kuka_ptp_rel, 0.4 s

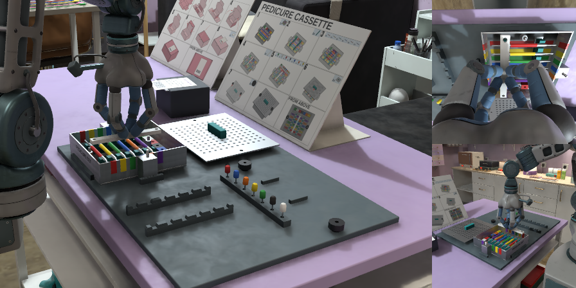R joints 64 -99 7 114 1 60 -10, 404 38 102, 0 -1 -100, 71 70 -1, 13, tips 0 -16 155, 17 0 156, 0 16 156, -17 0 156. Torso joints 552. Base. Camera -19 -1006 544, 48 79 -39, 86 -51 2

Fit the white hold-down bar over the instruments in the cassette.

PTP_REL {A1 -4.16, A2 -0.90, A3 3.12, A4 -1.07, A5 0.05, A6 -2.07, A7 4.78}
GRIP(0.0)
